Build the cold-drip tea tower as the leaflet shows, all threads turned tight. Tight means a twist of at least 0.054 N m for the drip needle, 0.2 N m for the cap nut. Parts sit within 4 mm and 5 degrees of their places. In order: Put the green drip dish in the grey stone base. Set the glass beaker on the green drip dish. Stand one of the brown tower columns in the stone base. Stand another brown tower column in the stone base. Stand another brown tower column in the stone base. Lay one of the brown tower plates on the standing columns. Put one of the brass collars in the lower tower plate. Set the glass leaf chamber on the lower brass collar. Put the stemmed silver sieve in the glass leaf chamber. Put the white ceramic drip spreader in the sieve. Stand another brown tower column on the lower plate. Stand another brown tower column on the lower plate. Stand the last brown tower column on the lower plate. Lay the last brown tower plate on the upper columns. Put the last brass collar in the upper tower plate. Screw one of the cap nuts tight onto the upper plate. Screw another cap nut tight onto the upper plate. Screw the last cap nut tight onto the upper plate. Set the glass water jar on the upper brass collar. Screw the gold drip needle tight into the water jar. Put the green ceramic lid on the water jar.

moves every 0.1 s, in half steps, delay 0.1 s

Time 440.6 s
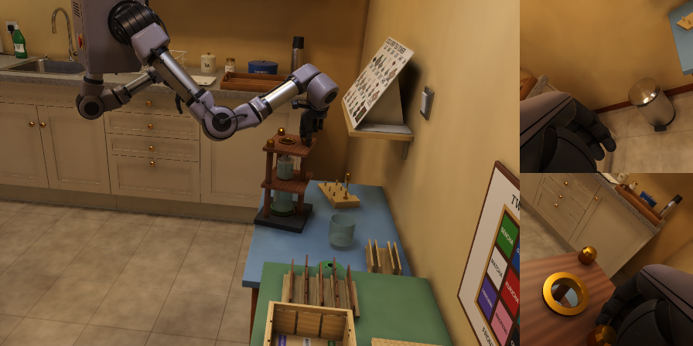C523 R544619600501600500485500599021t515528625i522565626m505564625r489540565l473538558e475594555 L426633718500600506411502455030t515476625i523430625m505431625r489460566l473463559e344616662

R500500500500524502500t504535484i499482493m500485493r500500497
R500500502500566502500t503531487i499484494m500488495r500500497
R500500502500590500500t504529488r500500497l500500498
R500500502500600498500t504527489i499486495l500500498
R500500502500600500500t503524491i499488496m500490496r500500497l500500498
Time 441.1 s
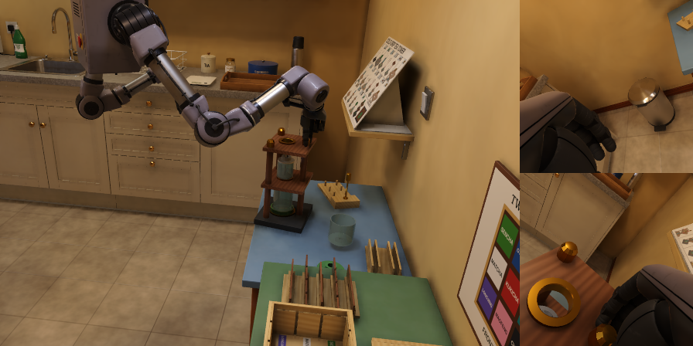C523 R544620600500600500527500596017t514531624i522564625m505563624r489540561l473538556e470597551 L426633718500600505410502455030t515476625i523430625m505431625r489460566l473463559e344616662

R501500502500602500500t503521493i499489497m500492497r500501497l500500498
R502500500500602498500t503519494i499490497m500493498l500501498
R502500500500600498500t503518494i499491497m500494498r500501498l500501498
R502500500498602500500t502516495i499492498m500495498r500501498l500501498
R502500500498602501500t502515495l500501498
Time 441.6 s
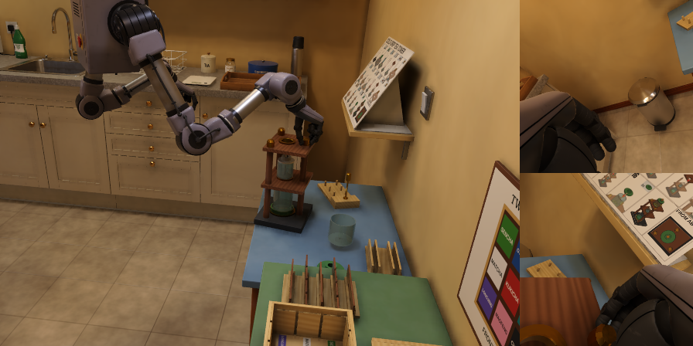C523 R544620600500600501594500535018t515530624i522564625m505562624r488542557l473539553e456609562 L426633718500600506411502455030t515476625i523430625m505431625r489460566l473463559e344616662

R502500500498600501500t501516495r500501499
R502500500498600500500t502517495l500501499
R502500500496600501500t502519494i499491497m500494498
R502500500498600501500
R500500500498600501500t502517495i499492497m500495498
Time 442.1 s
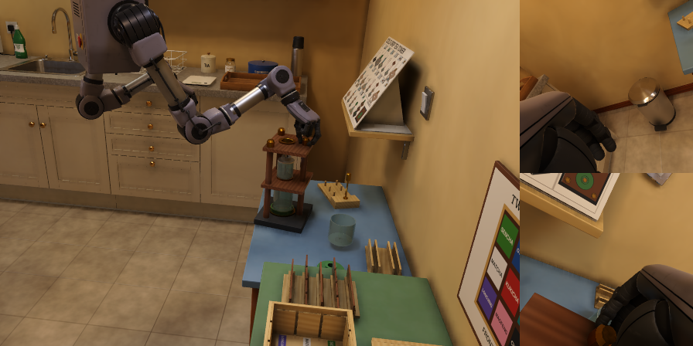C523 R544620600500600501584501446018t514530624i522564625m505562624r488543556l472540551e453609589 L426633718500600506411502455030t515476625i523430625m505431625r489460566l473463559e344616662

R500498500498586501500t501507498i500497499m500498499
R500498500498568501500t501500500i500501500m500501500
R500498498498540501500t500499500
Ri500501500m500501500
Rt501500500i500501500
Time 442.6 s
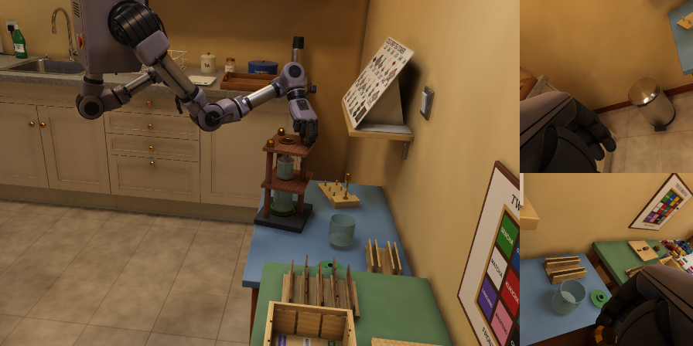C523 R544619600501600500539500408022t514527624i522565625m505564624r488543556l472540551e461601599 L426633718500600506411502455030t515476625i523430625m505431625r489460566l473463559e344616662

Rt501499500i500503500m500502500
Rt501500500i500501500m500501500
R500500500500482500500t501499499i500501500
R500500500500458500500
R498502500500432500500
R500502500500412500500r500499502l500499502
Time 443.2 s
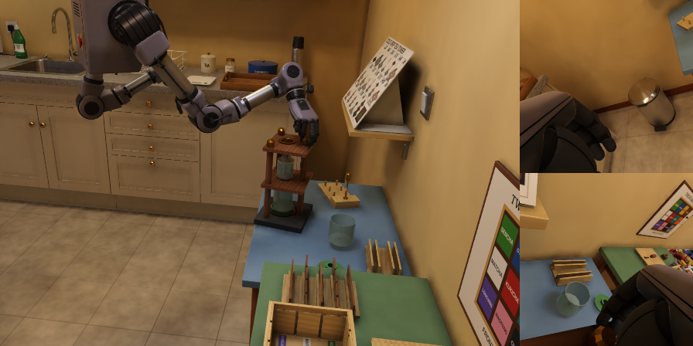C523 R544619600500600500552500414025t515526624i522567625m505565624r488543556l472540551e459602597 L426633718500600506410502455030t515476625i523430625m505431625r489460566l473463559e344616662

R500500500500402500500t500500501m500501500r500498506l501498505
R500500500500400500500m500502501r500497507l501498506
R500500500500400498500r500498506l500499505
R500498500502400499500t500501500r500500504l500500504
R500498500502398500500r500500503
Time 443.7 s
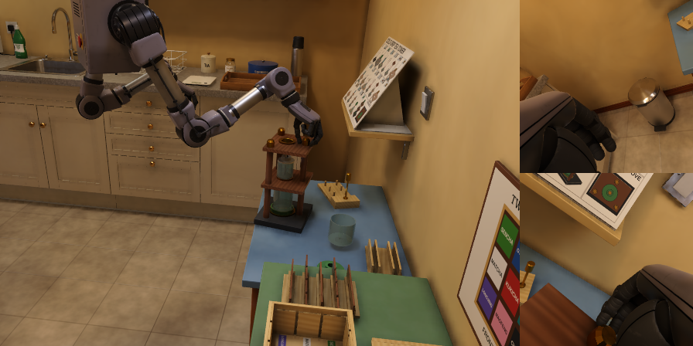C523 R544620600500600499599500484026t515526624i522567625m505567625r489540563l473538557e452610582 L426633718500600505410502455030t515476625i523430625m505431625r489460566l473463559e344616662

R500500498502398500500
R500500500502398500500r500500501
R498498500502398500500
R500498500501398502500
R500500500501400502500
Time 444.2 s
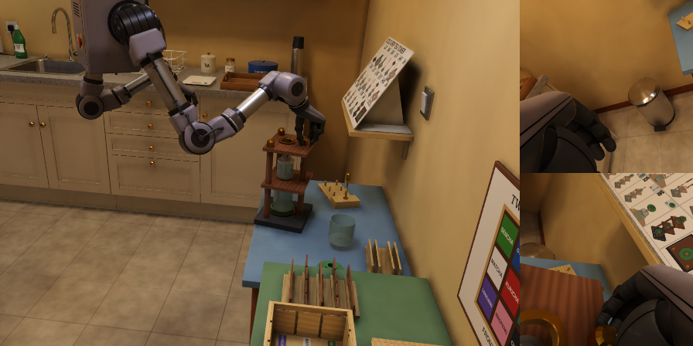C523 R544620600501600499571500570025t515527624i522567625m505567625r489540566l473538559e460606555 L426633718500600505410502455030t515476625i523430625m505431625r489460566l473463559e344616662

R502500500503398503500
R500498500503400503500t500501500m500499500
R500498500501414502500t500505500i500496500m500496500
R500498500502436500500
R500500500501478502500t500501500i500498500m500499500
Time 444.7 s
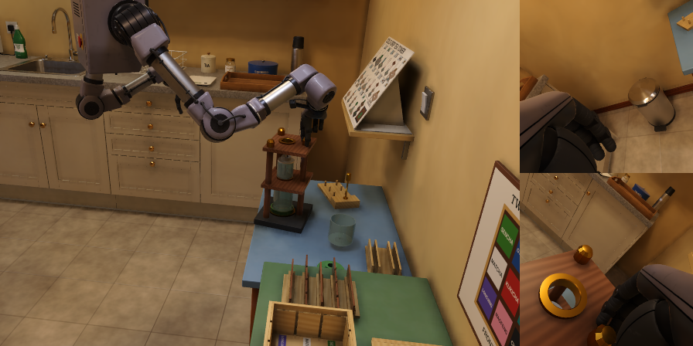C523 R544619600501600500491501600023t515528624i522566625m505566625r489540566l473538559e475594555 L426633718500600506410502455030t515476625i523430625m505431625r489460566l473463559e344616662

R500500500500526502500t501511497i500497499m500496498r500500499l500500499
R500500500500564500500t502523492i499491497m500491496r500500497l500500497
R498500500500588500500t503528489i499487496m500488495
R500500502500598500500t503526490m500489495r500500497
R500500502500602500500i499486496m500487495r500500497l500500498
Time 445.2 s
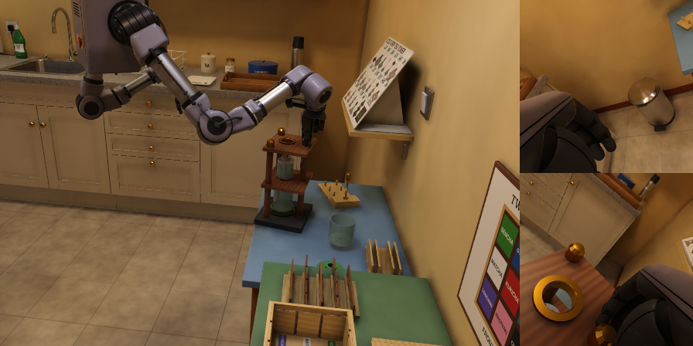C523 R544620600500600499518501598017t514531624i522564625m505563625r489540563l473538557e470597551 L426633718500600505410502455030t515476625i523430625m505431625r489460566l473463559e344616662

R500500502500602498500i499487496m500488495l500500498
R501500502500602498500t504523492i499488496m500489496r500500497l500500498
R502500500500602500500t503520493i499491497m500491497r500501497l500501498
R502500500500602500500t503518494i499492497m500493497l500501498
R502500500498602500500t502515496i499493498m500494498r500501498l500501498
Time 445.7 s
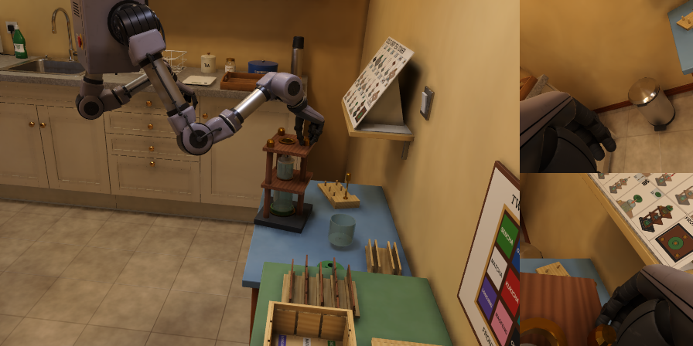C523 R544620600500600501590500544017t515531624i522564625m505562625r489540559l473538554e456609562 L426633718500600506411502455030t515476625i523430625m505431625r489460566l473463559e344616662

R502500500498602501500t502514496i500494498m500495498r500501498l500501498
R502498500498602501500
R500500500496602501500r500501499l500501499
R500500500496602501500t502516495r500501499
R502498500498602501500t502514496
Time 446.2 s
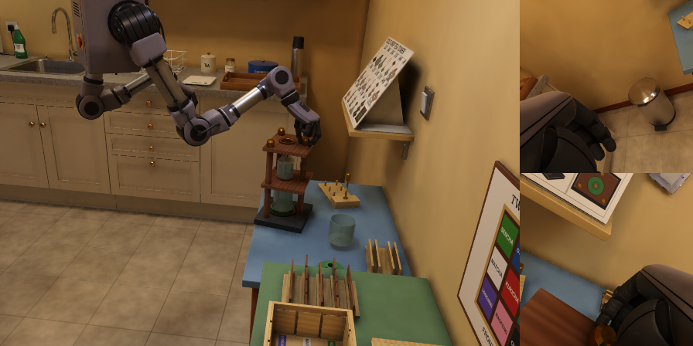C523 R544620600500600501589501455018t515530624i522564625m505562625r488542556l472540551e453609588 L426633718500600506411502455030t515476625i523430625m505431625r489460566l473463559e344616662

R502498500498586500500t501506498i500497499m500498499
R500498500498568500500t500499500i500501500m500501500r500499501
R500498500498522501500
R500498500498474501500i500501500m500501500
R500500500500436502500t501500500i500501500m500501500
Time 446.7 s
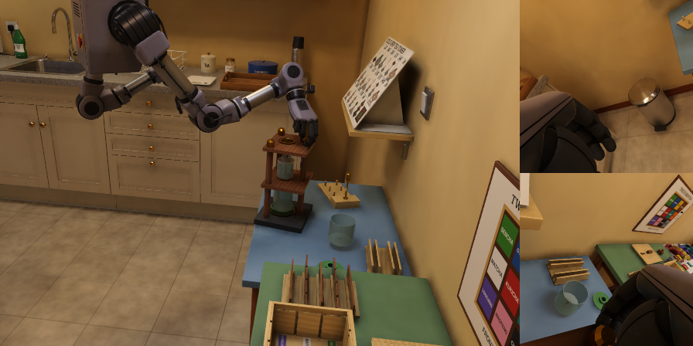C523 R544619600501600500545500411021t514528624i522565625m505563625r488542556l472540551e460601598 L426633718500600506411502455030t515476625i523430625m505431625r489460566l473463559e344616662

R500502498500412502500t500499500i500502500m500502500
R500500498500400500500
R498500500500398500500
R500500500500398500500i500499500
R500500500500398500500r500500501l500499501
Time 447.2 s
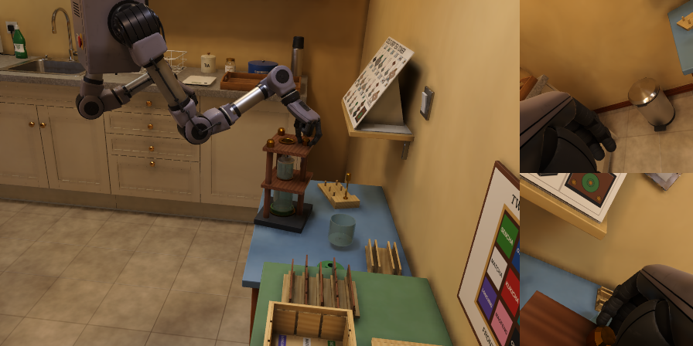C523 R544619600500600500591500458024t515526625i522567625m505565625r488542557l472540551e452609586 L426633718500600506410502455030t515476625i523430625m505431625r489460566l473463559e344616662

R500500500502400500500m500501500r500499505l500499504
R500500500502400500500l500499504
R500500500502400500500i500501500m500501500r500499504l500499504
R500500500504400501500
R500498500503398503500r500500502l500499502
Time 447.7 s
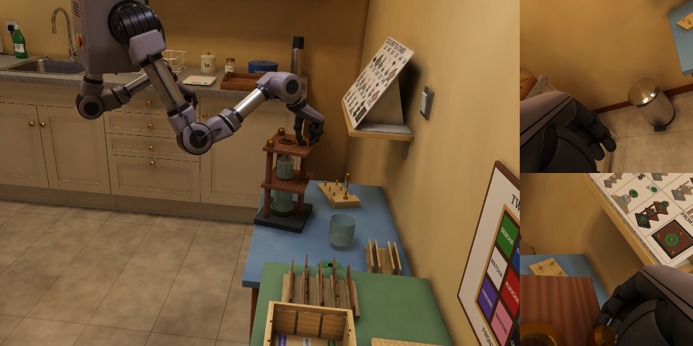C523 R544620600501600498583500555024t515526624i522566625m505566625r489541561l473539555e457608560 L426633718500600505410502455030t515476625i523430625m505431625r489460566l473463559e344616662

R500498498501400502500
R500500498501398502500r500500502l500499501
R500500500501400502500t500502500i500501501m500499500r500500503l500500503
R500498500501412502500t500505500i500497500m500496500l500500502
R500498502501434502500i500496500
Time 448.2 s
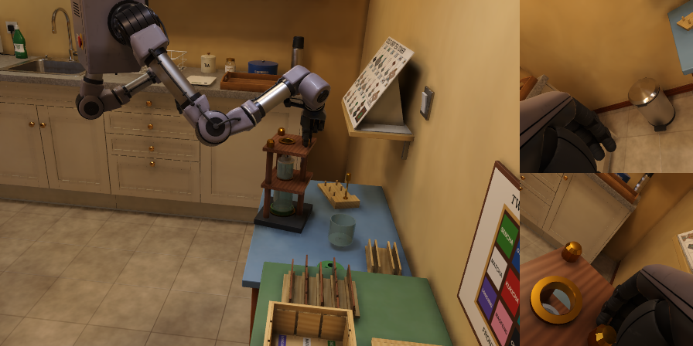C523 R544620600501600499505501600025t515527624i522567625m505566625r489540564l473538558e473596553 L426633718500600506410502455030t515476625i523430625m505431625r489460566l473463559e344616662

R498498500501478502500t500503499i500499500m500499500
R500500500502526500500t501514496i500495499m500496498r500500498l500500499
R498502500500564500500t503526490i499490496m500491495r500500497l500500497
R500500500500588502500t504528490i499487496m500489495
R500500502500600500500t504527490i499486496m500488495r500500497
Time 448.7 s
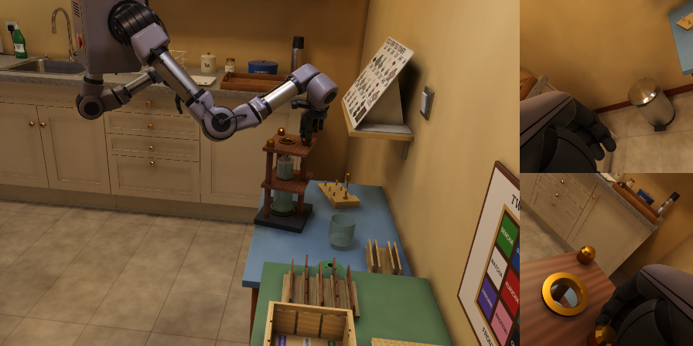C523 R544619600500600500500500600018t514531624i522565625m505563624r489541564l473538558e474595553 L426633718500600506410502455030t515476625i523430625m505431625r489460566l473463559e344616662

R500500502500602498500t505529488i499485495m500487494r500500497l500500498
R500500502502602499500t504527489i499486495m500488495l500500498
R501500502502604500500t504524491i499488496m500490496r500500497l500500498
R501500502500604500500t504522492i499489497m500491497l500501498
R502500500498600500500t505524491i499488496m500490496r500501497l500501498
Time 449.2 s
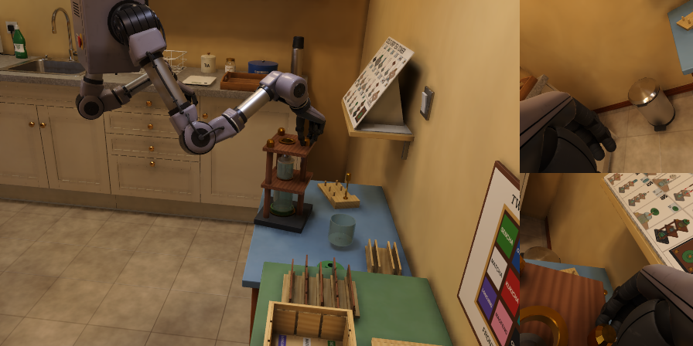C523 R544620600500600501580500560017t514531624i522564625m505562624r489541560l473538555e458607557 L426633718500600506411502455030t515476625i523430625m505431625r489460566l473463559e344616662

R502500500498602500500t506535484i499482494m500485493l500501498
R502500500498602500500r500501498l500501498
R502498500498602500500t507536483i498481493m500484493r500501499
R502498499498602501500t508536484i499482493r500501499l500501499
R502500499498604501500t509534485i499483494m500485494r500501499
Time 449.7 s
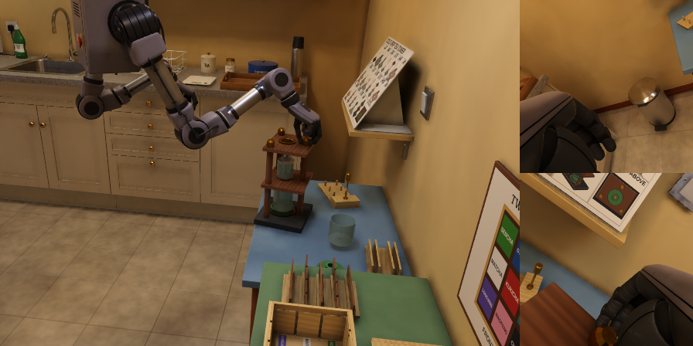C523 R544620600500600502596500472016t512531624i522563625m505562624r488542557l472539552e452610584 L426633718500600506411502455030t515476625i523430625m505431625r489460566l473463559e344616662

R500500498498600501500t509529488i499486495m500487494
R499498498498586501500t505513497i500495499m500494498
R502498500498568500500t502500500i500501500m500502500r500499501
R503498503498538500500t502499500m500504501
R503498503500516500500t502499500i500501500
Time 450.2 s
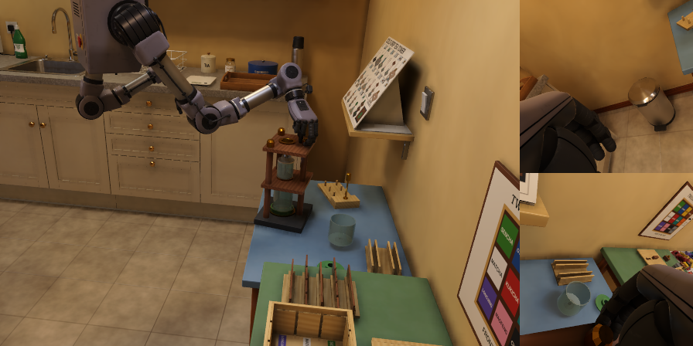C523 R543620599500600500545500411016t509531624i522564625m505560624r488543556l472540551e460602598 L426633718500600506410502455030t515476625i523430625m505431625r489460566l473463559e344616662

Rt502500500m500503501
Rt501499500i500502500m500503500
Rt501497500i500504500m500504500
Rt501497500m500502500
R500500500500494500500i500501500l500499501
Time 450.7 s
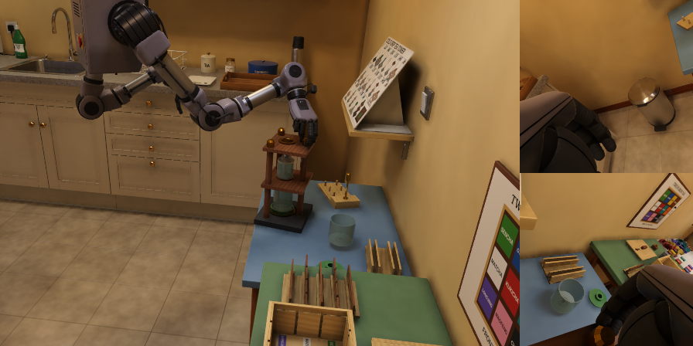C523 R544619600500600500538500408024t511527624i522567625m505566625r488542557l472540551e462600599 L426633718500600506411502455030t515476625i523430625m505431625r489460566l473463559e344616662

R500500500503482495500t502499500r500499504l500499504
R498502500504472491500t503500500i500499500m500501500r500499505l501498505
R497502497507466489500r500499506l500498505
R499500498507464489500r500499505l500499504
R499498498507464489500r500499504l500500503
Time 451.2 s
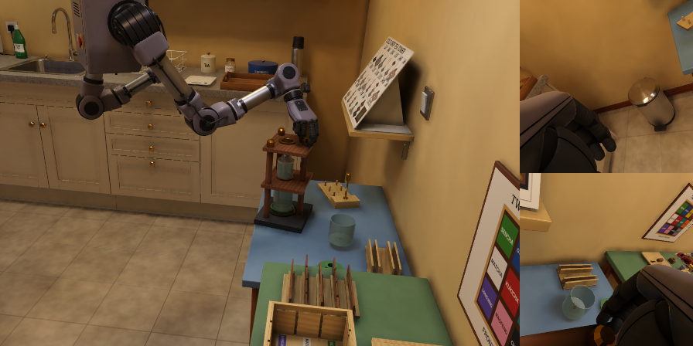C523 R544620600505600504554500416027t514525624i522568625m505568625r489541562l473538556e457604596 L426633718500600506410502455030t515476625i523430625m505431625r489460566l473463559e344616662

R499500498508466492500t501501500
R499500498510466492500l500500501
R499500498510464492500
R500500498510466492500
R500500498510466492500
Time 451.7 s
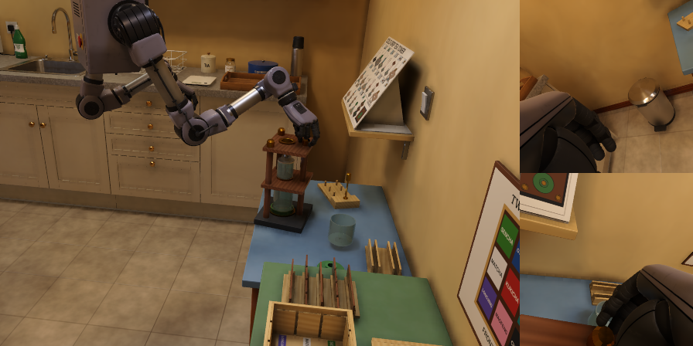C523 R544619600510598514579500439027t515526624i522568625m505568625r489540565l473538559e450610587 L426633718500600506410502455030t515476625i523430625m505431625r489460566l473463559e344616662

R501500496510466494500
R499500496512466495500
R501500496512464495500
R501500496514464495500
R503500497513464497500
